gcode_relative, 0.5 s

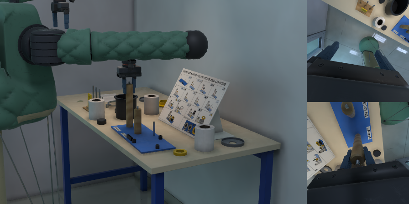R 603 -18 193, 0 0 -100, -95 30 0, 33. L 485 421 485, 0 0 -100, 0 -100 0, 110. Base. Camera -720 -1828 697, 61 75 -24, 78 -63 0

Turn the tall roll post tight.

T1 G91 G1 X0.3 Y0.3 Z0.1 A-0.3 B0.1 C-29.5 S0.0
